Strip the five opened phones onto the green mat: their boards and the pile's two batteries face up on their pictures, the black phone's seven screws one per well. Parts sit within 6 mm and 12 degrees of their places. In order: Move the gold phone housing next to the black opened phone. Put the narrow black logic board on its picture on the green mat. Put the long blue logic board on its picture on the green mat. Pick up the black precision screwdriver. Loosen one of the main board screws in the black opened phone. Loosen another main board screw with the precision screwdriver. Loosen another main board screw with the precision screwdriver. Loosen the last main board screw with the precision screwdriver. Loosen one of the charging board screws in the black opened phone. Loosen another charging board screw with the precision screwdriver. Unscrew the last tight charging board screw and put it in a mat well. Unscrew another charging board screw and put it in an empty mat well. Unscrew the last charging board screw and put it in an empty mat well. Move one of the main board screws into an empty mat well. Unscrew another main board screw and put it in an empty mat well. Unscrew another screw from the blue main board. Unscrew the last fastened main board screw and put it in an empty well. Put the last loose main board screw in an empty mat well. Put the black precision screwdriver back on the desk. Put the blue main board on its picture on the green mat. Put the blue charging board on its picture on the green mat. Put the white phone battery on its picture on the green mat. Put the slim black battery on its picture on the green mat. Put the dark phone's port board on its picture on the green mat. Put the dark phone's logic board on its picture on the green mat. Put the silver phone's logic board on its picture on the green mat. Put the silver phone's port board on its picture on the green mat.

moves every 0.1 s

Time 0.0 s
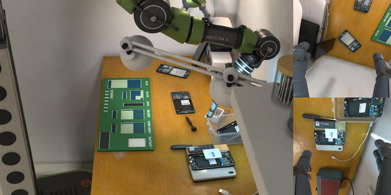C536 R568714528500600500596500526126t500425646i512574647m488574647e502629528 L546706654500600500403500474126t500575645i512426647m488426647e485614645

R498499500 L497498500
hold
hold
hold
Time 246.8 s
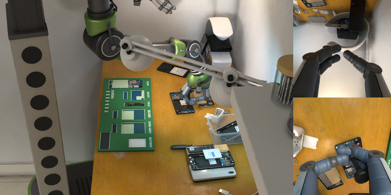C536 R544753589482598500402482496000t500504625i512499628m488504628e468663547 L524689662576564491508504600004t500511646i512490647m488490647e394654653

R499500505501460498500
R498500501
R498499499
R498497499
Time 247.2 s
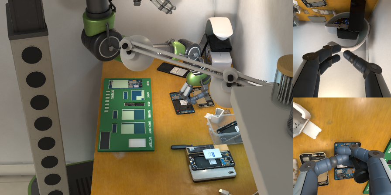C536 R544753590484599496406484471000t500504625i512499628m488504628e467663546 L524689662576564491508504600004t500511646i512490647m488490647e394654653

R499495499
R499495500
hold
hold
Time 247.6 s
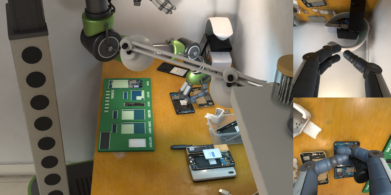C536 R543752590484599496406484471000t500504625i512499628m488504628e466663546 L524689662576564491508504600004t500511646i512490647m488490647e394654653

hold
R500499497500521501500
R500499494500541501500
R500499492500560500500
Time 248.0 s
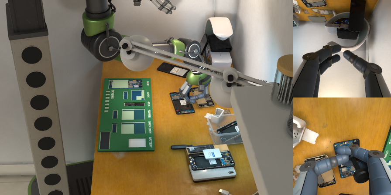C536 R543752589483598501402483498000t500504625i512499628m488504628e467663546 L524689662576564491508504600004t500511646i512490647m488490647e394654653

R498499491499569499500
R497499491499574499500
R495499492499576499500
R494499493500576499500
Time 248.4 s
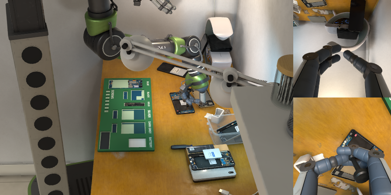C536 R542752586489599513434483573000t500504625i512499628m488504628e469663547 L524689662576564491508504600004t500511646i512490647m488490647e394654653

R492500495500576500500
R491499497500576500500
R490500499500577501500
R490499501499576501500
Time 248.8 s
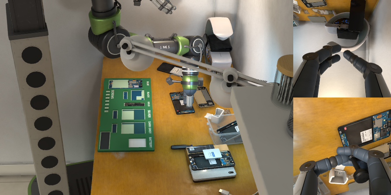C536 R540752586504598517516483597000t500504625i512499628m488504628e472663550 L524689662576564491508504600004t500511646i512490647m488490647e394654653

R491499503499576501500
R491499504499576501500
R493500506500576500500
R495499507500576500500
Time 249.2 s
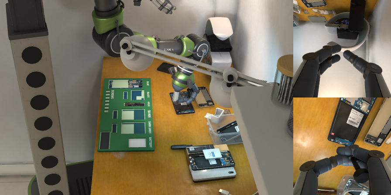C536 R537752588515599507586483549000t500504625i512499628m488504628e475662551 L525689662576564491508504600004t500511646i512490647m488490647e394654653

R496500508500576500500
R499499509500576501500
R500499509501576501500
R502499508501576500500
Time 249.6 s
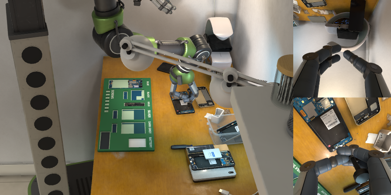C536 R537752591515599493592483464000t500504625i512499628m488504628e475662550 L524689662576564491508504600004t500511646i512490647m488490647e394654653

R504500506501576500500
R506499506501576500500
R507499504501577500500
R508499502500577500500
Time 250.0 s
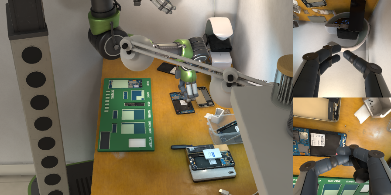C536 R540752592504599484529483406000t500504625i512499628m488504628e471663548 L524689662576564491508504600004t500511646i512490647m488490647e394654653

R508499500500576499500
R507500499500574499500
R507499498501570499500
R506500498501560499500
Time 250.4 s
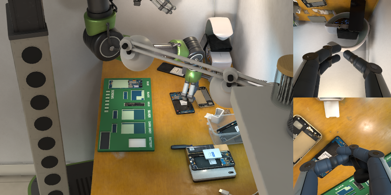C536 R542752592490598486448483417000t500504625i512499628m488504628e468663547 L524689662576564491508504600004t500511646i512490647m488490647e394654653

R503500498501538499500
R501501499500518499500
R500502500
hold
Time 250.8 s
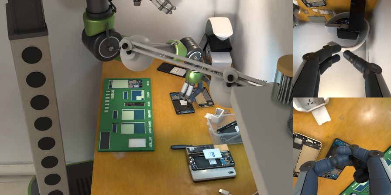C536 R543753592487599489429483432000t500504625i512499628m488504628e467663546 L524689662576564491508504600004t500511646i512490647m488490647e394654653

R499501500
hold
hold
hold
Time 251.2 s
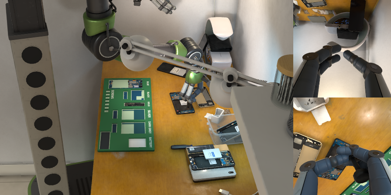C536 R543753592487599489429483431000t500504625i512499628m488504628e467663546 L524689662576564491508504600004t500511646i512490647m488490647e394654653

R499501499
R499502499
R499503500
hold
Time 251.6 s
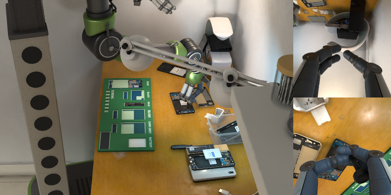C536 R543753591487599489429483431000t500504625i512499628m488504628e467663546 L524689662576564491508504600004t500511646i512490647m488490647e394654653

R499501500
Ri500485490
hold
hold
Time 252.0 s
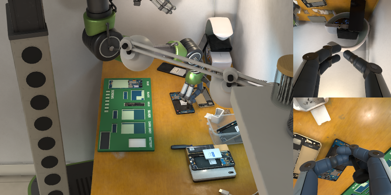C536 R543754592487599489429483431000t500504625i512499628m488504628e468663546 L524689662576564491508504600004t500511646i512490647m488490647e394654653

hold
hold
hold
hold
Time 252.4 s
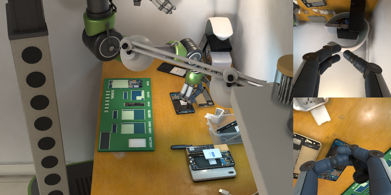C536 R543754592487599489429483431000t500504625i512499628m488504628e468663546 L524689662576564491508504600004t500511646i512490647m488490647e394654653

R499498500
R499497500
R499497500
R499497500
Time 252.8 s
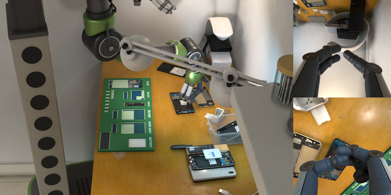C536 R543753592487599489429483431000t500504625i512499628m488504628e467663546 L524689662576564491508504600004t500511646i512490647m488490647e394654653

hold
hold
hold
R500500500
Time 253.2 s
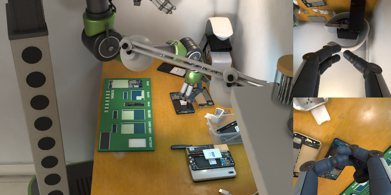C536 R542753592487599489429483431000t500504625i512499628m488504628e467663546 L524689662576564491508504600004t500511646i512490647m488490647e394654653

R501501500
R501502500
R500503500
hold
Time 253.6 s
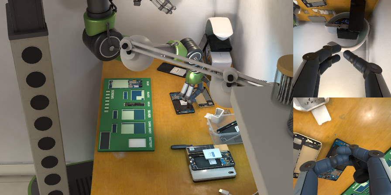C536 R543753592487599489429483431000t500504625i512499628m488504628e468663546 L524689662576564491508504600004t500511646i512490647m488490647e394654653

hold
hold
hold
hold
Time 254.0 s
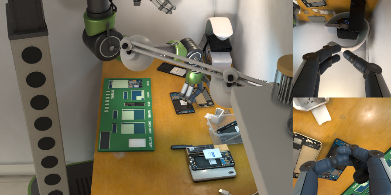C536 R543753592487599489429483431000t500504625i512499628m488504628e468663547 L524689662576564491508504600004t500511646i512490647m488490647e394654653

hold
hold
hold
hold
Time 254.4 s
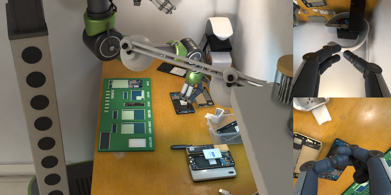C536 R543753592487599489429483431000t500504625i512499628m488504628e468663547 L524689662576564491508504600004t500511646i512490647m488490647e394654653

hold
R499501499501497500500
R497501501500480500500
R495501503500460500500
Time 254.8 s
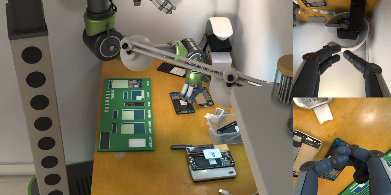C536 R543753592489599488437483424000t500504625i512499628m488504628e468663547 L524689662576564491508504600004t500511646i512490647m488490647e394654653

R492501504500442500500
R490501503501431500500
R489501502501426500500
R489501500501423501500
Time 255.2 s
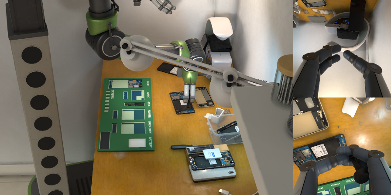C536 R540754593501598483509483402000t500504625i512499628m488504628e470663547 L524689662576564491508504600004t500511646i512490647m488490647e394654653

R489501497501423501500
R490501494501423501500
R491501492500423501500
R493501490500423501500
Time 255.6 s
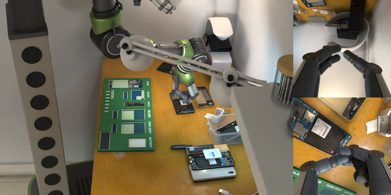C536 R537754591515598490582482446000t500504625i512499628m488504628e473663549 L524689662576564491508504600004t500511646i512490647m488490647e394654653

R495500489499423502500
R497500489499423502500
R499501489499423501500
R502501489499423501500
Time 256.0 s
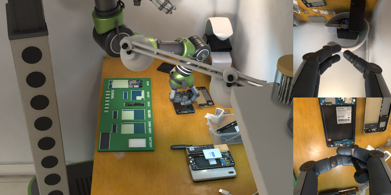C536 R537753588517598505594482530000t500504625i512499628m488504628e475662551 L524689662576564491508504600004t500511646i512490647m488490647e394654653

R504501490499423501500
R506501491499423501500
R508501493499423501500
R509500495498423500500
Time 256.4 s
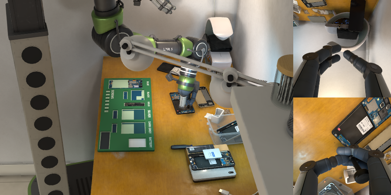C536 R540753586507598516535482592000t500504625i512499628m488504628e475662551 L524689662576564491508504600004t500511646i512490647m488490647e394654653

R509500498498423499500
R509501500499423499500
R509501502499423499500
R508501504499423499500
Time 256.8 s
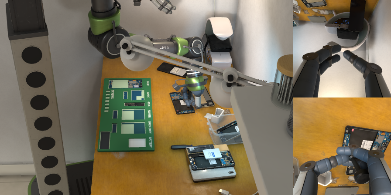C536 R543753586492598516451482585000t500504625i512499628m488504628e472663549 L524689662576564491508504600004t500511646i512490647m488490647e394654653

R507501506499422499500
R506501508500422499500
R504501508500425499500
R502501508500430499500
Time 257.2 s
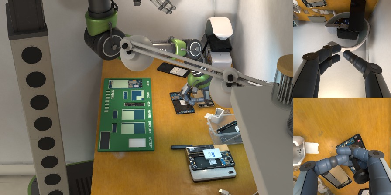C536 R544753589482598504403482515000t500504625i512499628m488504628e469663548 L524689662576564491508504600004t500511646i512490647m488490647e394654653

R500500508500440498500
R498500505501460498500
hold
R498499499
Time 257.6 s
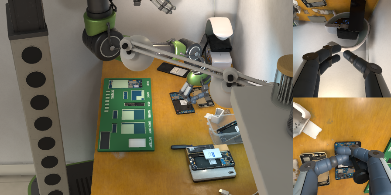C536 R544753591484599496405483472000t500504625i512499628m488504628e468663547 L524689662576564491508504600004t500511646i512490647m488490647e394654653

R498497499
R499495499
R499495500
R500496500
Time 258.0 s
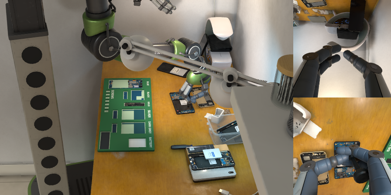C536 R544752590484599497406484471000t500504625i512499628m488504628e467663546 L524689662576564491508504600004t500511646i512490647m488490647e394654653

hold
hold
hold
R500499497500520500500
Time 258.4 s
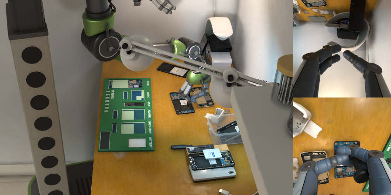C536 R544752590484599497405484472000t500504625i512499628m488504628e467663546 L524689662576564491508504600004t500511646i512490647m488490647e394654653

R499499494500541500500
R499499492499560500500
R499499491499569500500
R497499491499574499500
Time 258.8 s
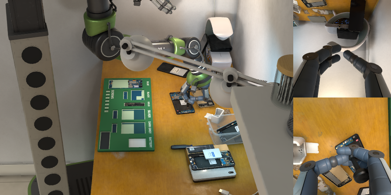C536 R543752588484598507409483537000t500504625i512499628m488504628e468663547 L524689662576564491508504600004t500511646i512490647m488490647e394654653

R495500491500576499500
R493500493500577499500
R493500495500576500500
R492499497499576500500
